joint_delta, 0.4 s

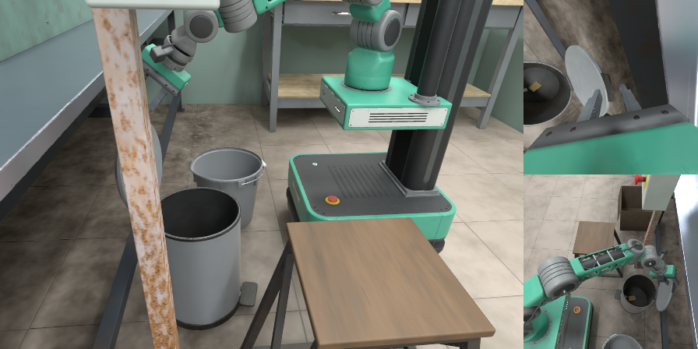R joints -34 38 20 58 32 30 -69, 731 260 637, 62 -13 -77, 75 -16 64, 40. Torso joints 195. Camera 531 1130 945, -11 -86 -50, -99 11 3

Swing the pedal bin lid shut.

R500503500498500497498500
